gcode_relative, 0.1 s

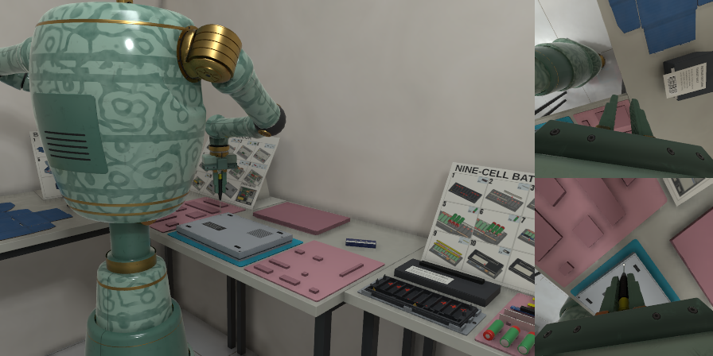R 440 -2 122, 1 0 -100, 71 -70 1, 14. L 264 387 199, 1 0 -100, 76 65 1, 22. Base. Camera -842 -786 506, 88 42 -22, 43 -90 1

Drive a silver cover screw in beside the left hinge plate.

T1 G91 G1 X0.2 Y0.0 Z-1.4 A0.0 B-0.1 C5.8 S0.4
